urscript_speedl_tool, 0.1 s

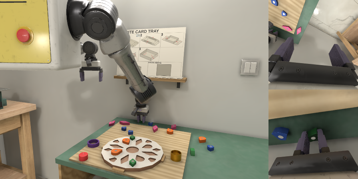R 55 418 1157, 6 98 16, -95 0 32, 22. L -243 124 1010, 0 100 0, -100 0 6, 94. Base. Camera 1290, 0 18 98, 100 -1 0

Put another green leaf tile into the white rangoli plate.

speedl(in_tool([-0.003, 0.001, -0.018, 0.00, 0.00, 0.00]), a=5) # right
rq_move(255) # right
speedl(in_tool([0.000, 0.000, 0.000, 0.00, 0.00, 0.00]), a=5) # left
rq_move(0) # left
set_base([0.000, 0.000, 0.00])
